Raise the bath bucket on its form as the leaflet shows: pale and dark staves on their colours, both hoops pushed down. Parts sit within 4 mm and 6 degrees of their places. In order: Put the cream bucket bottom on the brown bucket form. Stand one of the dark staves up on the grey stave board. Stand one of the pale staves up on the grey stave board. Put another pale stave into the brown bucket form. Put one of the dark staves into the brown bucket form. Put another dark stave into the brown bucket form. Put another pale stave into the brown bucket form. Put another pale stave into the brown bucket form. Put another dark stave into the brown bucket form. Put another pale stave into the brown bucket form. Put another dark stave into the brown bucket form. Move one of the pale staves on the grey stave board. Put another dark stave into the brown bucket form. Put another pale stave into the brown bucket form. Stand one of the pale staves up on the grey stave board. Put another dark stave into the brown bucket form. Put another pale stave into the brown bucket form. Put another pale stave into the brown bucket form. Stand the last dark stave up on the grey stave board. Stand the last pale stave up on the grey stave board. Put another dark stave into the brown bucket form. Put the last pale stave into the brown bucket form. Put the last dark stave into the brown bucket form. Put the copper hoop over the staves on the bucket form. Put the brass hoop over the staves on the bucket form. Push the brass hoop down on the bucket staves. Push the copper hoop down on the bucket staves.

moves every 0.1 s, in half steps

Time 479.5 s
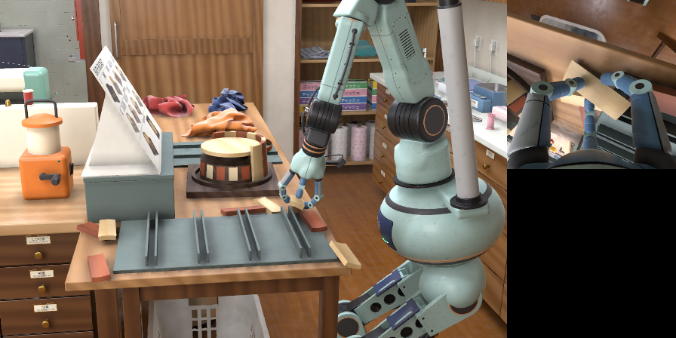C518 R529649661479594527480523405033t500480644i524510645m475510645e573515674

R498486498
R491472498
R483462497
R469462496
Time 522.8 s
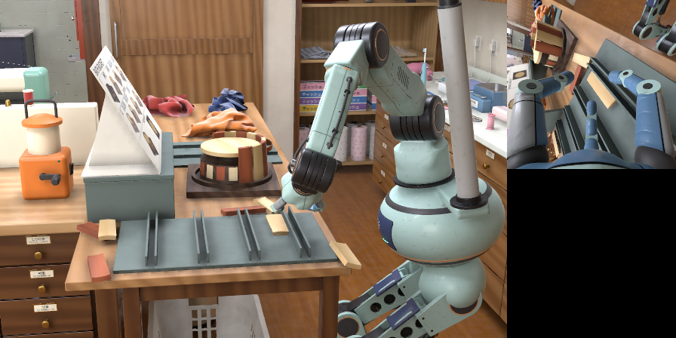C518 R523633618492553584505585447060t500462646i533519647m468519646e559547627

R519504482484528499500t500482500i516509500m484509500
R531506473474542501500t500471500i525515500m474514500
R541508468466552503500t500469501i529517500m472516500
R546506465462558505500t500481500m479512499
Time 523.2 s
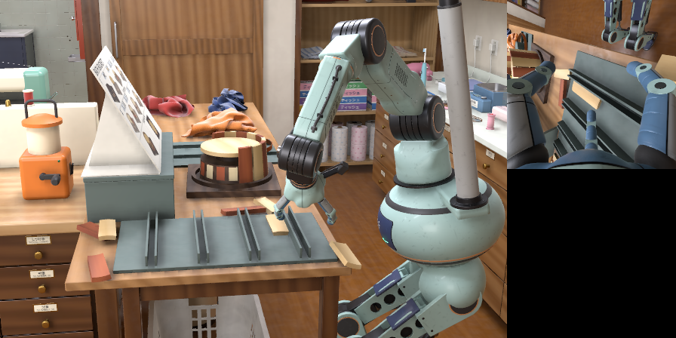C518 R532635612516570570483572432124t500429647i561535648m440535647e558545630

R548508464463560509500t500490500
R546508465466560515500t500494499
R548508464467560517500i501500499
R550508464467560521500
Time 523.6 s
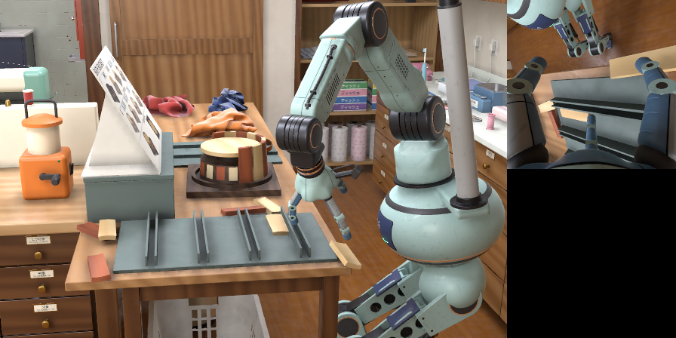C518 R542638603531586540446550433139t500421646i567538647m433539646e560536639

R550508464470560524500t500501500
R552508463475560527500
R554508463477560529500
R552508465481558530500
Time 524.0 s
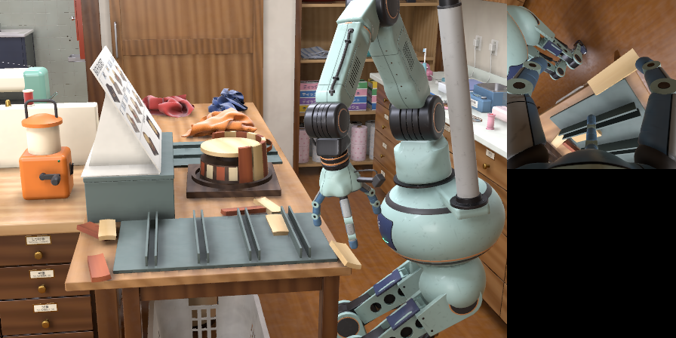C518 R553640594522597512412525459139t500423647i567538646m433539646e568526647

R547508468485552529500
R532510477490536520500
R518510486494518509500
R507508495496508503500
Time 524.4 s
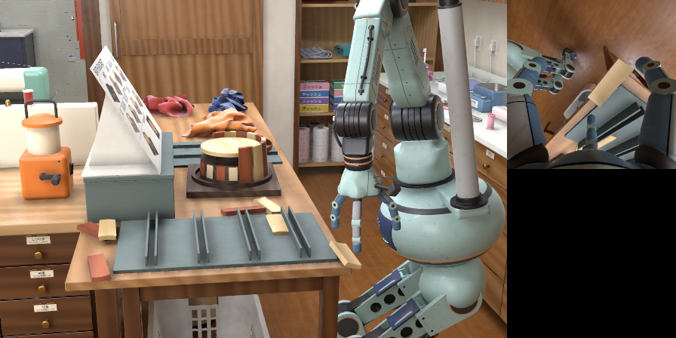C518 R559642589511599502403511479138t500423647i567538646m433539646e574522650

hold
R500502500
hold
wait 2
R498502500
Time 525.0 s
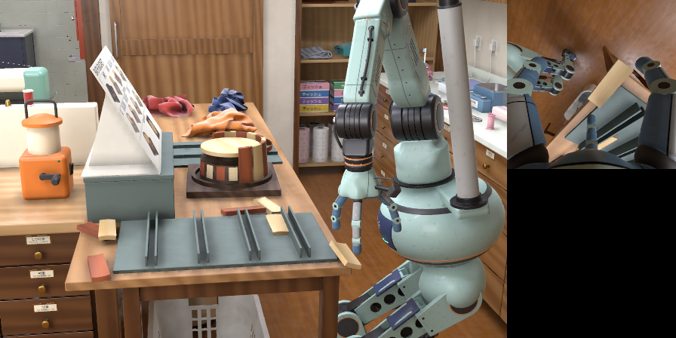C518 R559643589511599502403511479138t500423647i567538646m433539646e574522650

R498506500500500502500
R496510501
R496512503
R496512503500502500500
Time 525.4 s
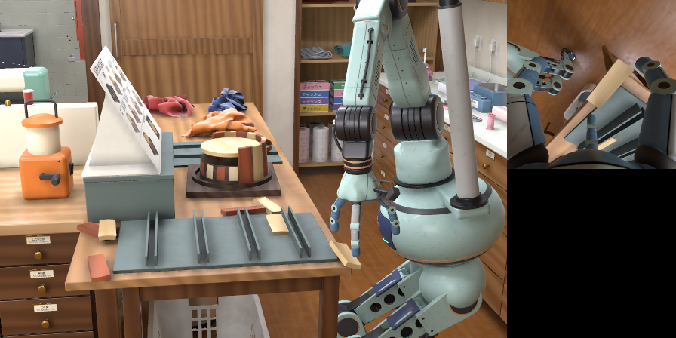C518 R558644590510599502403510479138t500423647i567538646m433539646e573523649

R496510501
R498510500
R498512500
R498512500
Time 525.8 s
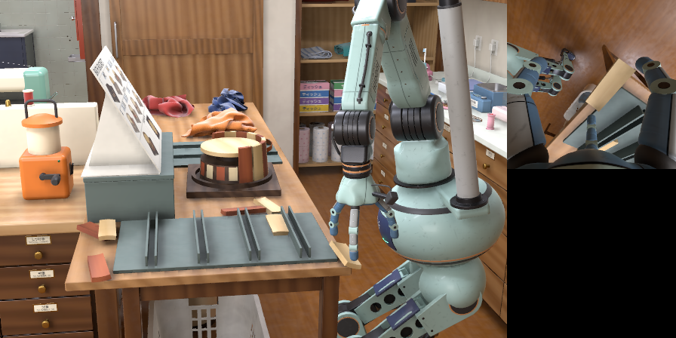C518 R558647590510599502402510480138t500423647i567538646m433539646e572524647

R500510500
R500510500
R500512500
R500510500
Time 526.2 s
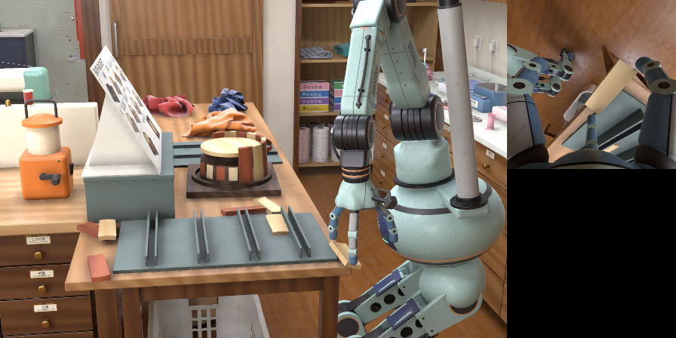C518 R557649590510599502402510480138t500423647i567538646m433539646e571524646

R500508500
R500508500
R500506500
R500506500
